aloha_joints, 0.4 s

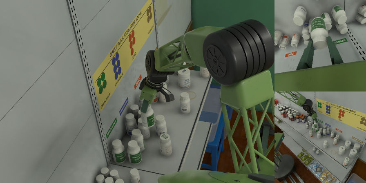R joints -4 15 112 20 38 -53, 739 94 208, 25 23 -94, -67 74 0, 36. Torso joints 616. Base. Camera -299 449 1145, 75 -24 -61, -38 -92 -11
[-0.064, 0.267, 1.960, 0.343, 0.670, -0.920, 0.35, 0.616, 0.000, 0.000, 0.000]

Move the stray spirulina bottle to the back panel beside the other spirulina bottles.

[-0.182, 0.341, 1.857, 0.326, 0.683, -0.855, 0.27, 0.616, 0.000, 0.000, 0.000]
